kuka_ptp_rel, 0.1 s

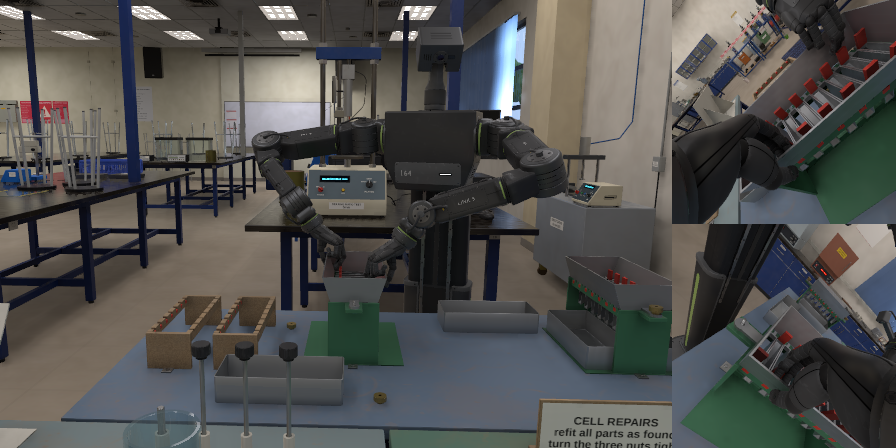R joints 73 73 -106 119 109 -50 -81, 318 -224 195, 0 0 -100, -34 94 0, 13, tips 13 26 104, 20 51 105, 6 52 105, -8 34 55, -18 33 50. L joints 76 26 -107 102 60 -35 18, 441 -39 193, 0 0 -100, -33 94 0, 13, tips 12 -27 104, 20 -52 105, 5 -53 105, -8 -34 55, -18 -33 50. Torso joints 912. Base. Camera 1673 333 562, -91 -37 -17, -37 93 1

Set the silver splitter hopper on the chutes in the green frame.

R: PTP_REL {A1 0.43, A2 0.38, A3 0.29, A4 0.44, A5 0.16, A6 -0.56, A7 0.30}
R: GRIP(12.5)
L: PTP_REL {A1 0.61, A2 0.54, A3 0.19, A4 0.93, A5 0.39, A6 -0.44, A7 0.07}
L: GRIP(12.7)
